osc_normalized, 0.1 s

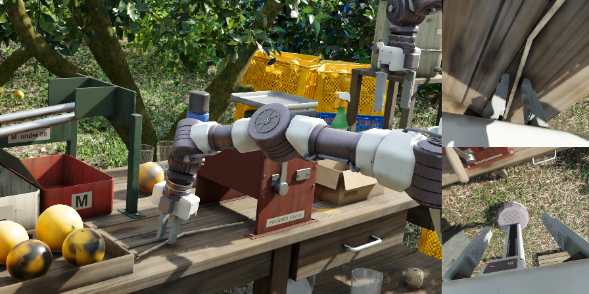R 418 -156 1206, 0 0 -100, 0 -100 0, 104. L 724 274 829, 17 5 -98, -94 -30 -18, 24. Camera -446 1192 1461, 71 -66 -25, -66 -75 8

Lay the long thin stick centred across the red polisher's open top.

[0.000, 0.000, 0.000, 0.000, 0.000, 0.000, -1.00, 0.003, -0.002, -0.016, 0.000, 0.000, 0.000, 0.53]
